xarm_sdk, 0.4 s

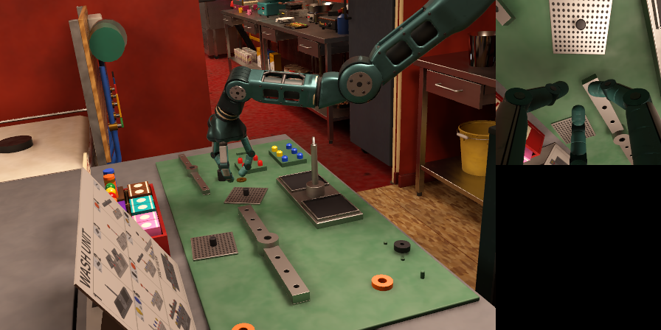R 524 -374 994, -2 4 -100, -37 93 5, 30, tips 0 -23 153, 20 12 152, -20 12 152. Base. Camera 970 747 1487, -37 -85 -37, -90 43 -9
arm.set_servo_cartesian([524.0, -374.0, 994.4, 177.4, -0.5, -158.5])
arm.set_gripper_position(170)
arm.move_thumb(0.0, -23.3, 152.7)
arm.move_index(19.9, 11.5, 152.0)
arm.move_middle(-19.9, 11.5, 152.0)
base.move(0.0, 0.0, 0.0)

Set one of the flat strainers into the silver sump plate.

arm.set_servo_cartesian([470.6, -430.3, 962.4, 179.7, 0.0, -154.4])
arm.set_gripper_position(171)
arm.move_index(20.1, 11.9, 152.1)
arm.move_middle(-20.1, 11.9, 152.1)
